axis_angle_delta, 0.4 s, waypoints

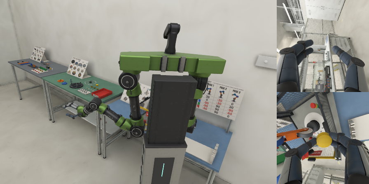R 478 -280 1096, 24 19 -95, -80 -51 -31, 29, tips 0 -22 144, 12 24 146, -12 25 146. L 180 659 1176, 22 97 -7, -2 -7 -100, 49, tips 0 34 146, 12 -33 146, -12 -32 146. Base. Camera -920 265 1842, 91 -10 -41, -8 -100 6

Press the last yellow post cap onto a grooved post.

right position: -0.1 0.1 0.1; gripper: 1.4; thumb: 0.0 2.7 -1.2; index: 0.0 -2.6 -1.1; middle: 0.0 -2.8 -1.2
left position: -0.1 0.1 -0.1; gripper: 4.9; thumb: 0.0 0.0 0.0; index: 0.0 0.0 0.0; middle: 0.0 0.0 0.0
base: -8.7 4.4 -4.7
